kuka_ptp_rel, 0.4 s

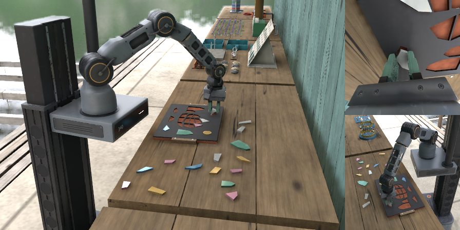R joints -48 55 83 0 43 128, 418 392 860, 0 0 -100, -99 -16 0, 23. Torso joints 554. Base. Camera 884 -1187 1506, -36 85 -38, 92 39 -2

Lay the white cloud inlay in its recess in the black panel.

PTP_REL {A1 0.09, A2 0.48, A3 -0.12, A4 0.00, A5 -0.36, A6 -0.09}
GRIP(16.8)
